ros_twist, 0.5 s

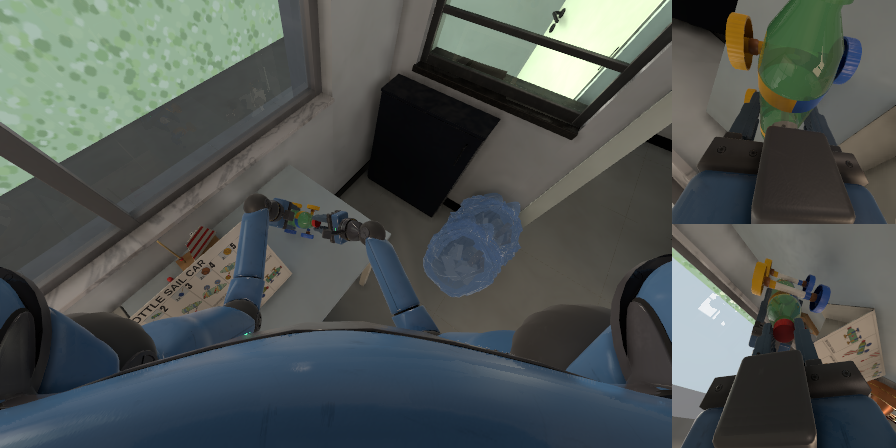R 504 54 197, 46 72 -52, -67 -12 -74, 30. L 565 151 127, 33 -32 -89, -87 25 -41, 61. Base. Camera 95 -1 941, 48 -1 -88, -2 -100 0

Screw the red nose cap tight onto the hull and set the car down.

right_twist: {linear: {x: 0.000, y: 0.000, z: -0.001}, angular: {x: 0.86, y: 1.38, z: -1.01}}
right_gripper: {position: 0.026}
left_twist: {linear: {x: 0.000, y: 0.000, z: 0.000}, angular: {x: 0.00, y: 0.00, z: 0.00}}
left_gripper: {position: 0.059}
cmd_vel: {linear: {x: 0.000, y: 0.000}, angular: {z: 0.000}}
